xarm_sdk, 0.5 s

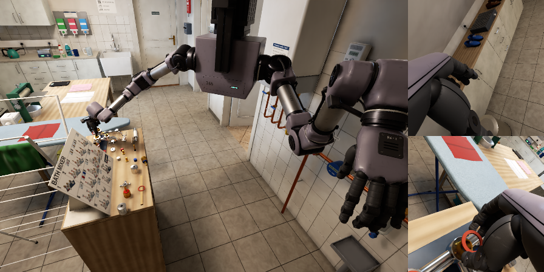R 233 -801 120, 0 0 -100, -31 -95 0, 32, tips 15 22 124, 22 69 126, 5 68 125, -12 42 58, -28 40 52. L 593 425 530, 0 0 -100, -100 0 0, 96, tips 15 12 123, 26 -105 124, 5 -106 125, -16 -106 122, -40 -102 103. Base. Camera 933 256 831, -77 -31 -57, -39 92 3
right.set_servo_cartesian([232.5, -800.7, 119.6, -179.8, 0.1, -17.9])
right.set_gripper_position(279)
right.move_thumb(14.9, 21.7, 124.2)
right.move_index(22.4, 68.7, 125.6)
right.move_middle(5.0, 67.8, 125.2)
right.move_ring(-11.6, 41.8, 57.7)
right.move_little(-27.6, 39.6, 51.8)
left.set_servo_cartesian([592.6, 424.7, 529.8, -180.0, 0.0, -90.0])
left.set_gripper_position(850)
left.move_thumb(15.0, 12.0, 123.1)
left.move_index(25.9, -105.4, 124.4)
left.move_middle(5.0, -106.2, 125.3)
left.move_ring(-16.1, -106.3, 121.7)
left.move_little(-39.7, -102.0, 103.2)
base.move(0.0, 0.0, 0.0)

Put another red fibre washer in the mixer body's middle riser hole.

right.set_servo_cartesian([230.1, -800.3, 92.7, -180.5, -2.6, -17.8])
right.set_gripper_position(149)
right.move_thumb(15.9, 28.6, 123.2)
right.move_index(22.5, 65.0, 125.0)
right.move_middle(5.0, 64.1, 123.8)
right.move_ring(-11.5, 41.9, 57.6)
right.move_little(-27.4, 39.7, 51.7)
left.set_servo_cartesian([592.5, 424.8, 529.8, -180.0, 0.0, -90.0])
base.move(0.0, -0.1, 0.0)
